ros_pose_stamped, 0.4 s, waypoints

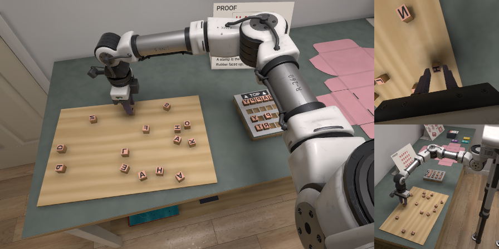R 738 287 48, 0 0 -100, 97 -23 -1, 31. Base. Camera 244 208 612, 55 -13 -83, -24 -97 0
pose: {position: {x: 0.7385, y: 0.2874, z: 0.0477}, orientation: {x: -0.783, y: -0.622, z: 0.000, w: 0.003}}
gripper: {position: 0.0307}
base: {forward: 0.0000, left: 0.0000, turn_left: 0.000}

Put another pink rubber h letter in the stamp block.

pose: {position: {x: 0.7378, y: 0.2871, z: 0.0355}, orientation: {x: -0.783, y: -0.621, z: 0.000, w: 0.003}}
base: {forward: -0.0008, left: -0.0008, turn_left: 0.001}
